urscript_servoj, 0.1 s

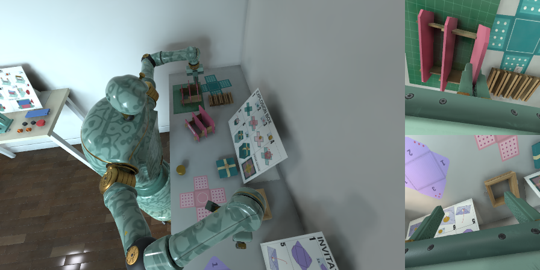R joints 133 51 -94 78 -133 144 151, 554 -364 1080, 0 0 -100, 0 100 0, 110. L joints 118 107 -94 114 133 -123 -31, 337 545 898, 0 0 -100, 99 17 0, 3. Torso joints 200. Base. Camera 493 -461 1727, -9 56 -82, 100 5 -7
servoj([2.3247, 0.8908, -1.6480, 1.3542, -2.3208, 2.5147, 2.6429]) # right
rq_move(0) # right
servoj([2.0605, 1.8681, -1.6447, 1.9820, 2.3131, -2.1486, -0.5408]) # left
rq_move(247) # left
set_torso([0.200])
set_base([0.000, 0.000, 0.0000])

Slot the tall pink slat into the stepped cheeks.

servoj([2.3233, 0.8907, -1.6475, 1.3544, -2.3208, 2.5138, 2.6436]) # right
servoj([2.0994, 1.8753, -1.7085, 1.9851, 2.2716, -2.1168, -0.5618]) # left
rq_move(255) # left
set_base([0.000, 0.000, -0.0001])
